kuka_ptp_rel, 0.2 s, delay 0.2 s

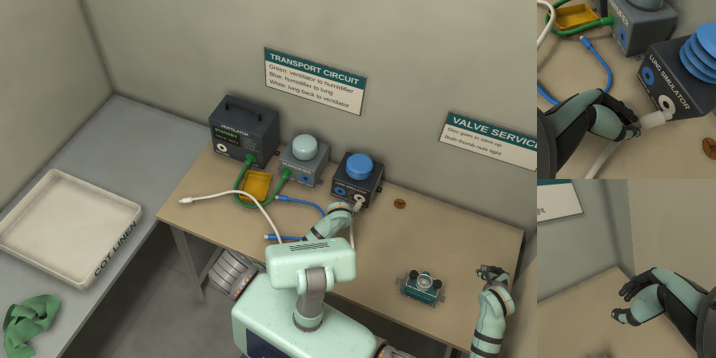R joints 18 37 11 119 66 -99 111, 512 -323 202, 45 61 -66, 70 -70 -17, 23, tips 13 22 104, 20 57 106, 5 57 105. L joints 30 -1 -9 96 24 -113 166, 561 131 72, 65 -44 -62, -1 -82 57, 7, tips 13 -26 106, 21 -45 106, 6 -46 106. Torso joints 303. Base. Camera -387 -198 1569, 49 35 -80, 55 -83 -3

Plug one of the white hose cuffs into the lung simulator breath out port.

R: PTP_REL {A1 -0.01, A2 0.00, A3 -0.01, A4 0.05, A5 0.00, A6 -0.03, A7 0.05}
R: GRIP(22.5)
L: PTP_REL {A1 0.05, A2 0.13, A3 0.05, A4 -0.23, A5 -0.01, A6 0.30, A7 -0.13}
L: GRIP(0.0)
L: SET_thumb({thumb_x 0.2, thumb_y -1.2, thumb_z -0.1})
L: SET_index({index_x -0.6, index_y 0.9, index_z -0.1})
L: SET_middle({middle_x -0.3, middle_y 1.0, middle_z 0.1})
